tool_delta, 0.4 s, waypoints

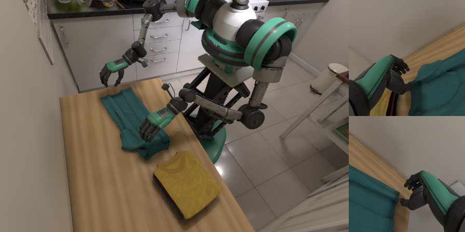R -251 613 694, -31 92 -26, -75 -40 -53, 35, tips 15 22 124, 21 72 125, 4 72 125, -13 73 122, -27 75 110. L -41 614 412, -31 91 -26, 70 41 58, 36, tips 15 -21 124, 21 -72 125, 4 -72 126, -12 -73 122, -28 -75 109. Base. Camera 1485, 8 76 64, 99 -11 0

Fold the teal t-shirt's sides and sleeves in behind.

R501516486515500500499t500500500i500499500m500499500r500500500l500500500 L501483486485501506497t500498500i500500500m500501500r500501500l500501500 B500500500
